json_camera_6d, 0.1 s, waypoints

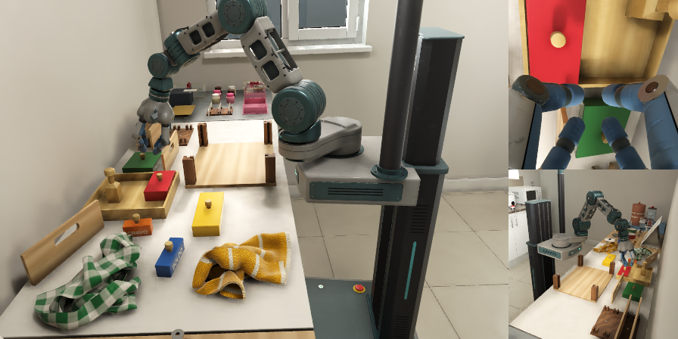R -325 -74 1206, -27 85 45, -76 -47 44, 33, tips 0 -26 157, 26 0 157, 0 26 158, -26 0 157. Base. Camera 575, -4 -90 -43
{"arm": {"position": [-0.325, -0.074, 1.206], "rotation": [-0.588, 0.221, -0.778, -0.763, -0.470, 0.443], "gripper": 0.033, "thumb": [0.000, -0.026, 0.157], "index": [0.026, 0.000, 0.157], "middle": [0.000, 0.026, 0.158], "ring": [-0.026, 0.000, 0.157]}, "base": [0.000, 0.000, 0.000]}

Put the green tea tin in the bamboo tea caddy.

{"arm": {"position": [-0.350, -0.094, 1.246], "rotation": [-0.669, 0.245, -0.702, -0.705, -0.509, 0.494], "gripper": 0.033, "thumb": [0.000, -0.024, 0.156], "index": [0.026, 0.000, 0.157], "middle": [0.000, 0.026, 0.157], "ring": [-0.026, 0.000, 0.157]}, "base": [0.000, 0.000, 0.000]}
